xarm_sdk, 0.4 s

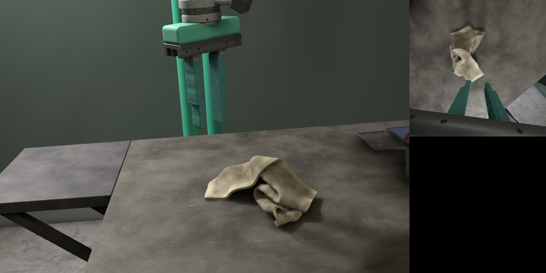R 237 -659 155, 0 1 -100, -13 -99 -1, 34. Camera 734 -1176 389, -66 66 -35, 73 68 -7
arm.set_servo_cartesian([236.9, -659.0, 154.7, -179.2, 0.0, -7.8])
arm.set_gripper_position(226)

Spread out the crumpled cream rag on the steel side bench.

arm.set_servo_cartesian([236.6, -666.2, 153.4, -179.8, 0.0, -8.1])
